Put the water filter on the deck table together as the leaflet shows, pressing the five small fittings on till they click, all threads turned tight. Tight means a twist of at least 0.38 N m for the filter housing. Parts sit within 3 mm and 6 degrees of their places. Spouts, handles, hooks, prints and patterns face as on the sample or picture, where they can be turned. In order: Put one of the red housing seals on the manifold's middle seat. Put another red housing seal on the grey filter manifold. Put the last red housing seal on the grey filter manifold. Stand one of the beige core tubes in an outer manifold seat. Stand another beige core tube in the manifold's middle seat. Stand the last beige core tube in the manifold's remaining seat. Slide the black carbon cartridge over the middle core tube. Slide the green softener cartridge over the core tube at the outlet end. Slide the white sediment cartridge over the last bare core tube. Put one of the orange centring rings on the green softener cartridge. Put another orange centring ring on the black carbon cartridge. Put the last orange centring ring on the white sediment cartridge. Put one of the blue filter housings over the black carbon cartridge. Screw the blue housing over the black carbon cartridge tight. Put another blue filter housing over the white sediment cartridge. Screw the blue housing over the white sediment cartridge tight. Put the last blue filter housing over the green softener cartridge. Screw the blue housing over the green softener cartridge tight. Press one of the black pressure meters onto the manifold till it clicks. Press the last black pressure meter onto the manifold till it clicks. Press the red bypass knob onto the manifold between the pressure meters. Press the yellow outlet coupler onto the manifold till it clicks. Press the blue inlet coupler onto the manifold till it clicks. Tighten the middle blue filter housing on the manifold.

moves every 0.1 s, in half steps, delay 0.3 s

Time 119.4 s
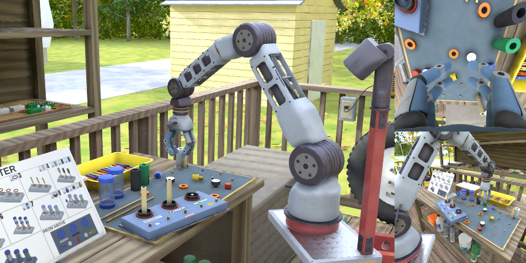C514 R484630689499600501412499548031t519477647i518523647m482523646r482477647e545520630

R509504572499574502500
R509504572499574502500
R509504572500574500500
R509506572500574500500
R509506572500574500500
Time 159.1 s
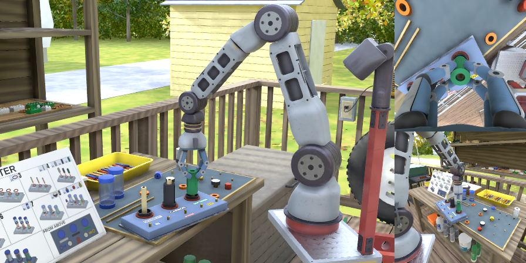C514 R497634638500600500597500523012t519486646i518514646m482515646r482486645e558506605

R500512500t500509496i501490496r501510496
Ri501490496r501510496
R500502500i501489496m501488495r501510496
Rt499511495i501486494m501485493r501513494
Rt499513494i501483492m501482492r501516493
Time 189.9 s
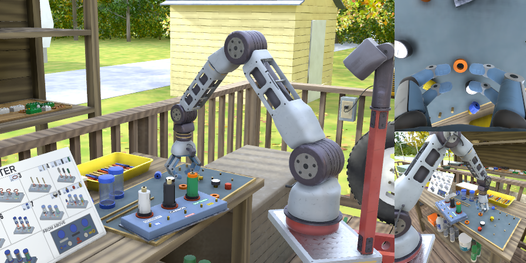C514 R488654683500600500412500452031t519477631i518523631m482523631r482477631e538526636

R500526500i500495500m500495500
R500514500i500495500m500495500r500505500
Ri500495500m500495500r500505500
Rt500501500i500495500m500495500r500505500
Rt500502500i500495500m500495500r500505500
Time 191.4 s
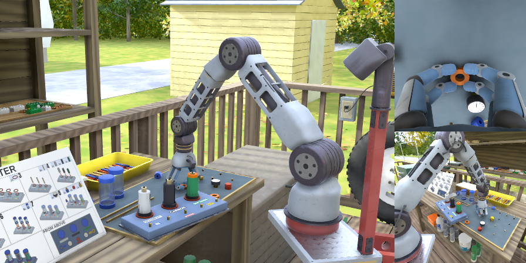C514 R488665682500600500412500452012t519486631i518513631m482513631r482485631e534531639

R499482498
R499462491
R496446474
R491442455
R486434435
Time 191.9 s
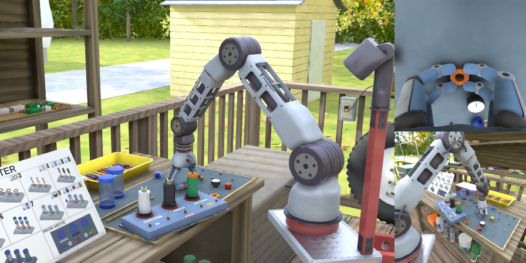C514 R488664682500600500412500452012t519485631i518513631m482513631r482485631e535530639

R484430422
R483432411
R480442406
R478456399
R478468395t500504498i500494497r500507497
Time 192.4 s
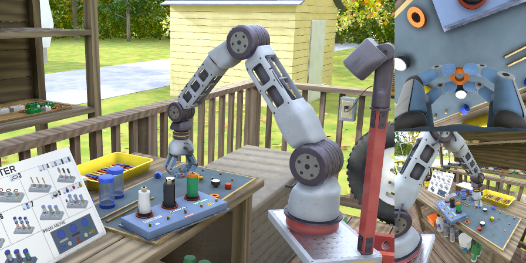C514 R485647669500600500412500452012t519485631i518513631m482513631r482485631e540520626

R478474393t500503498i500495497m500496498r500506497
R480476396i500494497m500495498r500507497
R480478408m500496498
R483482426i500495497r500506497
R490488451i500494497
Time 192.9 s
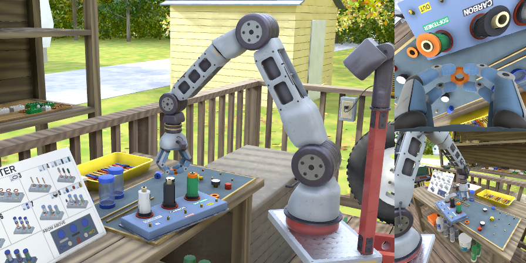C514 R480636645500600501412500452012t519485631i518513631m482513631r482485631e545512610

R494494471i500495497
R496496484
hold
hold
R500500500
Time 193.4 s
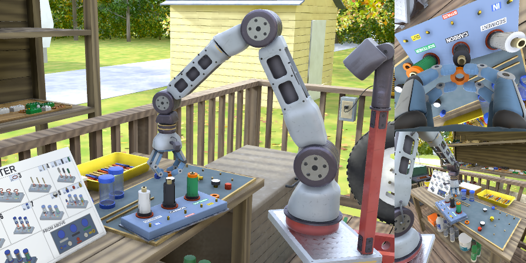C514 R476632625500600501412500452012t519486630i518513631m482513631r482486631e547510602

hold
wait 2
R501500498
R504500495
R504502493
R504502493498500499500
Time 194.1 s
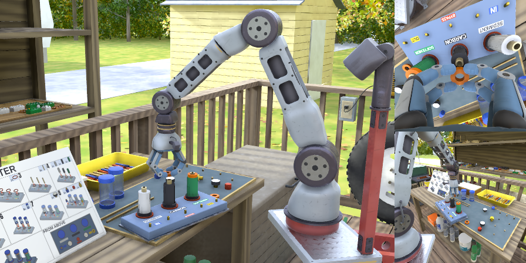C514 R476631624500600500412500452012t519486630i518513631m482513631r482486631e547510601

R505502491
R505500491
R505500491
R507502492
R507504492499500502500
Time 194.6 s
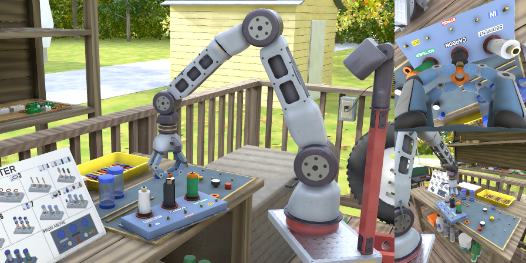C514 R477632622500600499412500452012t519486630i518513631m482513631r482486631e547509601

R505504491
R502504494
R501508496
R501510498
R500510500
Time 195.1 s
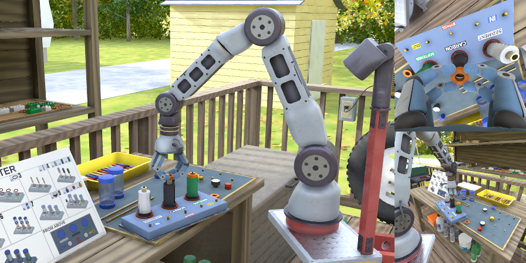C514 R478632620499600499412499452012t519486630i518513631m482513631r482486631e549509600

hold
R500504500
hold
R500500500
hold
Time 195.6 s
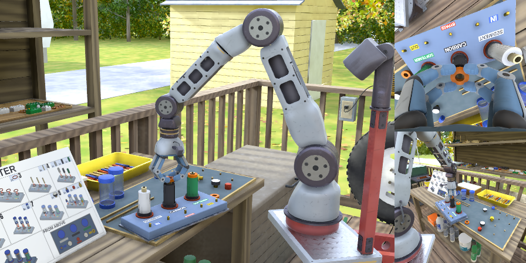C514 R478634619499600499412499452012t519486630i518513631m482513631r482486631e547509600

hold
R500506500
R500512500
R500514500
R500508500
R500504500
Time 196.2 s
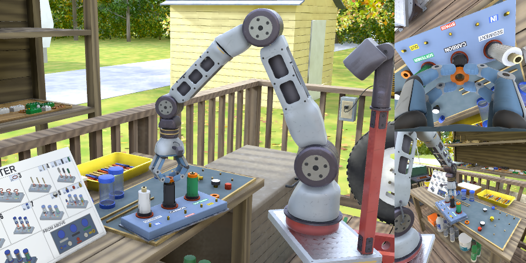C514 R478635619499600499412499452012t519486630i518513631m482513631r482486631e547509600

hold
hold
Rt500502499i500496498m500497498r500505498
R500498500t500501499i500499499m500499499r500502499
Rt500499500i500501500m500501500r500499500
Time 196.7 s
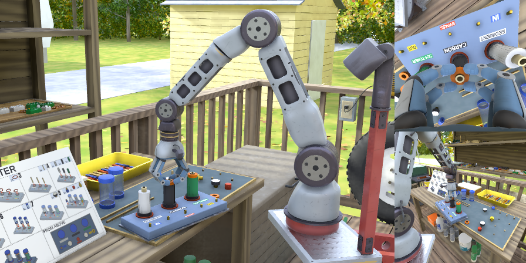C514 R478637619499600499412499452012t519486630i518514631m482513631r482486631e546510601

hold
Rt500498500i500501500m500501500r500498500
Rt500498500i500502500m500502500r500498500
Rt500496500i500504500m500504500r500497500
Rt500496500i500506500m500506500r500495500
Ri500504500r500496500
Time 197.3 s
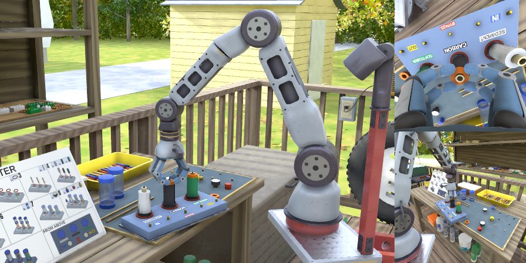C514 R478637619499600499412499452014t519485630i518514631m482514631r482485631e546510601

hold
R502496501
R506482506500504500500
R518466518500510500500i500501500m500501500
R540460541500524500500t500497501i500504500m500504500r500497500
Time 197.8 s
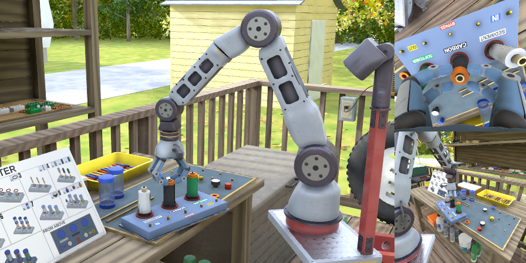C514 R478637619499600499412499452024t519480630i518520631m482519631r482480631e546510601

R564466563501536498500t500497500r500497499
R581478579501544498500
R587490585501548498500
R585512584501552498500
R580536581501554498500
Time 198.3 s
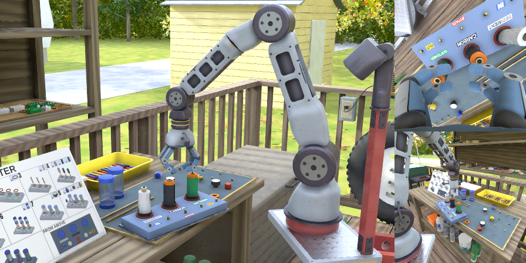C514 R489628630500600499404499471030t519477631i518523631m482523631r482477631e555506601

R568566571501552498500
R559586560502550499500
R548590548502546499500
R542578540502538501500
R529556530500528500500
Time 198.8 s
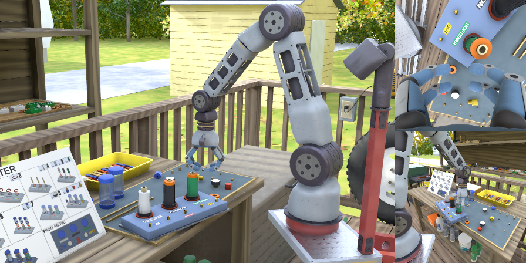C514 R508635649500600499401500514031t519477630i518524631m482524631r482477630e562505609

R518534518500516500500
R508516509502508499500
R505506504502504499500
hold
hold
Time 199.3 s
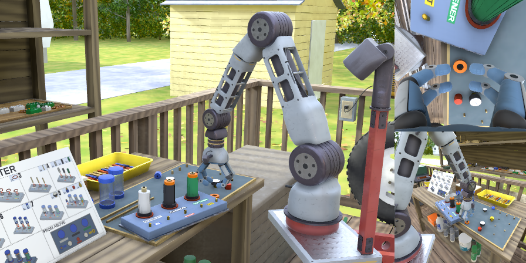C514 R518653658500600499410500544031t519477630i518524631m482524631r482476630e555511622

hold
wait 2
R498516499500504500500
R497532497500506500500
R497544497
R498542499499502502500t500503500i500498499m500498499r500501500
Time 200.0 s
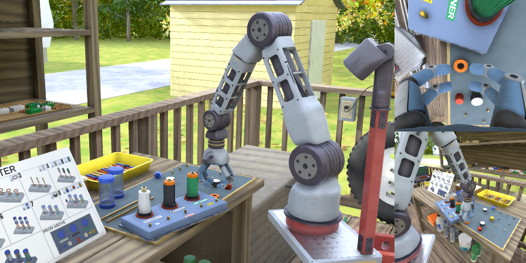C514 R518654658500600500411500545031t519477630i518524631m482524631r482477630e555511622

R500536500t500507500i500494499m500495499r500505500
R502526499t500506500i500495500m500495500
R500514500i500495500m500495500r500505500
R500504500i500495500m500495500r500505500
Rt500501500i500495500m500495500r500505500
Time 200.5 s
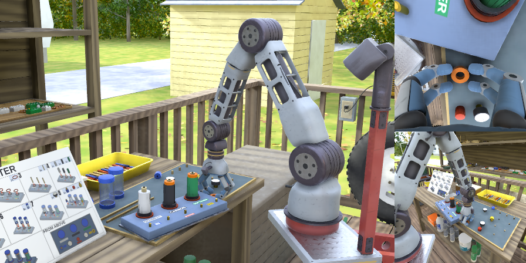C514 R517663658500600500412500548027t519480630i518522630m482522630r482478630e549516628

Rt500502500i500495500m500495500r500505500
Rt500503500i500498500m500495500r500502500
Rt500503500i500501500m500495500r500499500
Rt500504501m500500499
Rt500504500m500501499
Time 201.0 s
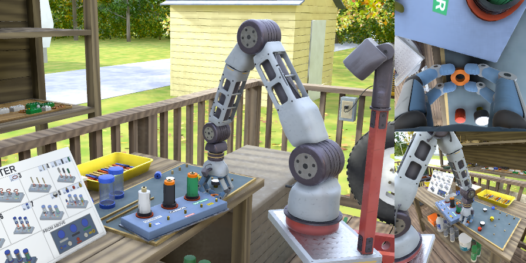C514 R517665658500600500412500547015t519484630i518515631m482515631r482484631e548517629

Rt500504500
Rt500504500
Rt500504500
Rt500504499
Rt500504499
hold
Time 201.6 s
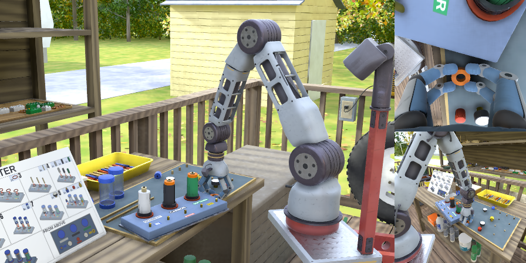C514 R518665658500600500412500547012t519489631i518517631m482515631r482483631e548517629

Rt500504499m500499500
hold
Rt499504499m500499500
hold
Rt500504499
R500502500t500501498i500497498m500496498r500502499
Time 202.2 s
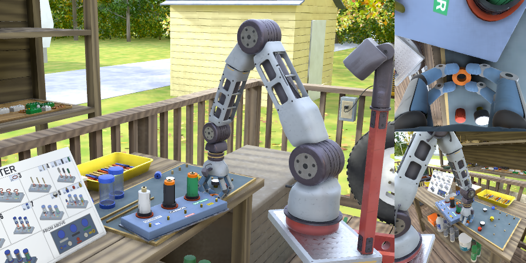C514 R518665658500600500412500547011t519491632i518518631m482516631r482483631e548517629

Rt500503497i500494497m500493497r500505498
Rt500503496i500492496m500492496r500507497
hold
R500498500
R498480499
